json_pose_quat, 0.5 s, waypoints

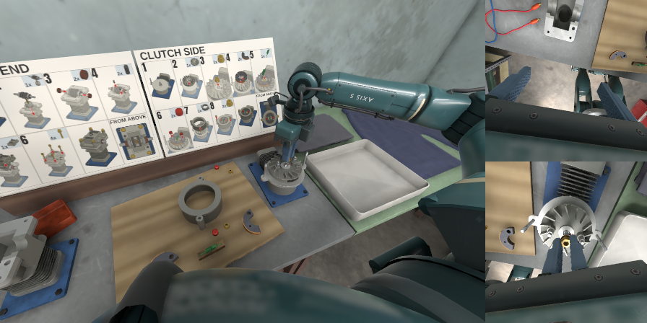R 426 -299 945, 0 0 -100, 45 -89 0, 14. L 299 330 1127, 0 0 -100, 0 -100 0, 110. Base. Camera 105 -31 1311, 66 -27 -70, -37 -93 0
{"right": {"position": [0.426, -0.299, 0.945], "rotation": [0.001, -0.973, -0.231, 0.001], "gripper": 0.014}, "left": {"position": [0.299, 0.330, 1.127], "rotation": [0.000, -1.000, -0.001, 0.000], "gripper": 0.110}, "base": [0.000, 0.000, 0.000]}

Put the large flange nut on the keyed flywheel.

{"right": {"position": [0.426, -0.300, 0.936], "rotation": [0.001, -0.969, -0.248, 0.001], "gripper": 0.000}}
